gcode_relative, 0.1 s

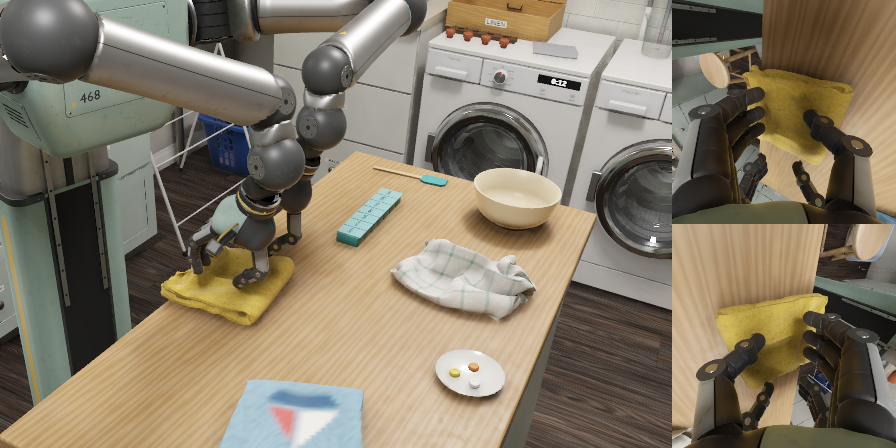R 403 -20 80, -42 -5 -91, -85 -33 41, 42, tips 0 -31 145, 23 29 147, 0 29 147, -23 29 147. L 366 85 77, -36 -22 -91, 86 28 -41, 42, tips 0 31 145, 23 -29 146, 0 -29 146, -23 -29 147. Base. Camera 1120 -639 708, -55 67 -50, 75 65 6

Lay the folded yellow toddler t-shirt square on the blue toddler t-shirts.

T1 G91 G1 X10.5 Y3.3 Z-0.7 A-0.3 B0.9 C0.0 S42.2
T1 M100 (thumb) 0.0 -1.2 0.1
T2 G91 G1 X10.0 Y2.6 Z-0.4 A-0.3 B0.6 C-0.1 S42.9
T2 M100 (thumb) 0.0 1.0 0.0
